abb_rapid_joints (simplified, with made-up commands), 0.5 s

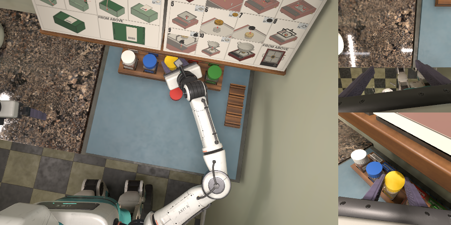R joints 108 55 -108 74 108 -46 -11, 692 -336 164, 64 30 -71, 42 -91 0, 57. L joints 117 34 -82 87 -67 114 -120, 440 175 279, 0 0 -100, 0 -100 0, 128. Torso joints 372. Base. Camera 332 -328 1158, 15 0 -99, 2 -100 1
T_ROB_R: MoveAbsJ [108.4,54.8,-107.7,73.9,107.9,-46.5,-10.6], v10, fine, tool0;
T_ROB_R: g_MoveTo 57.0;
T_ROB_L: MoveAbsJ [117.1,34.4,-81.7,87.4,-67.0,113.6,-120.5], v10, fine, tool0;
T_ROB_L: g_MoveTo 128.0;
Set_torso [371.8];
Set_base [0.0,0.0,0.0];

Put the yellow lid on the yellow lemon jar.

T_ROB_R: MoveAbsJ [105.4,55.7,-107.4,74.8,107.4,-43.6,-10.9], v60, fine, tool0;
T_ROB_R: g_MoveTo 47.0;
Set_base [0.0,-0.1,0.0];
